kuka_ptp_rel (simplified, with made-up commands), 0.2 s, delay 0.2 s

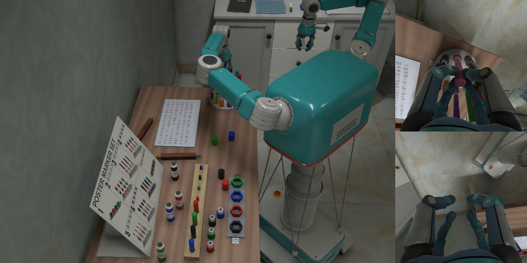R joints 114 93 -95 129 113 -84 -23, 342 -323 222, 0 0 -100, 20 98 0, 32, tips 0 -22 123, 22 0 123, 0 23 123, -22 0 123. L joints 98 23 -77 61 -82 84 -11, 549 11 141, 3 -10 -99, 36 -93 11, 10, tips 0 11 122, 15 0 122, 0 -12 121, -9 0 120. Torso joints 348. Base. Camera -642 1132 1259, 57 -45 -68, -65 -76 -4

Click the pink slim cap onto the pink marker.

R: PTP_REL {A1 0.02, A2 0.11, A3 0.01, A4 0.15, A5 -0.01, A6 0.01, A7 0.05}
R: GRIP(31.8)
L: PTP_REL {A1 1.02, A2 0.32, A3 0.53, A4 -0.12, A5 0.59, A6 1.07, A7 -0.04}
L: GRIP(15.8)
L: SET_thumb({thumb_x 0.0, thumb_y 3.6, thumb_z 0.4})
L: SET_index({index_x 3.7, index_y 0.0, index_z 0.5})
L: SET_middle({middle_x 0.0, middle_y -3.8, middle_z 0.6})
L: SET_ring({ring_x -3.6, ring_y 0.0, ring_z 0.6})
